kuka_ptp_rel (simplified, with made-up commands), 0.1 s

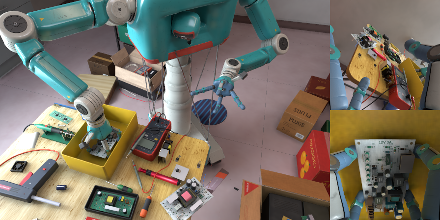R joints 28 96 -57 120 78 -57 -143, 308 -466 23, 1 1 -100, -100 0 -1, 88, tips 0 -51 123, 51 0 124, 0 50 124, -52 0 124. L joints 33 29 -71 115 -47 -33 -98, 398 -56 132, 64 -76 0, 0 0 100, 74, tips 0 44 123, 90 0 113, 0 -43 123, -96 0 109. Torso joints 359. Camera 884 -478 725, -64 29 -71, 43 90 -3

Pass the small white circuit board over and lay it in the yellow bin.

R: PTP_REL {A1 -0.05, A2 -0.24, A3 -0.07, A4 -0.22, A5 -0.16, A6 0.04, A7 -0.03}
R: GRIP(73.3)
L: GRIP(74.5)
